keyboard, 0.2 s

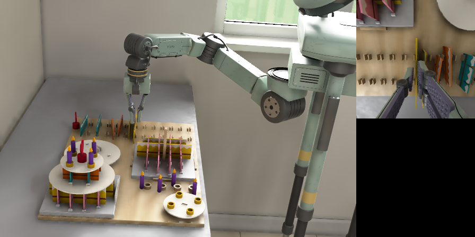R -91 689 1452, 0 100 0, -100 0 -2, 8. Camera 1570, 3 43 90, 100 -7 0

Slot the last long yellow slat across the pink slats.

> f4
